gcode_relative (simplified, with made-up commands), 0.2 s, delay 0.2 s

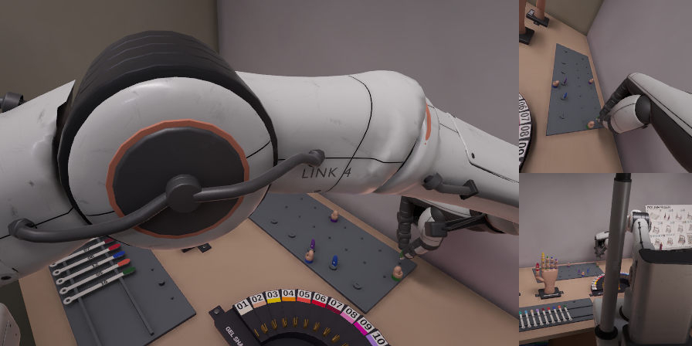R 816 94 99, 4 15 -99, 28 95 15, 0, tips 21 58 176, 23 76 178, 9 64 89, -14 60 80, -31 59 73. Base. Camera 372 -213 548, 34 77 -54, 92 -40 2

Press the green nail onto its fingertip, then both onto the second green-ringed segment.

G91 G1 X-0.3 Y-0.3 Z-0.3 A-0.2 B-0.3 C0.2 S0.0
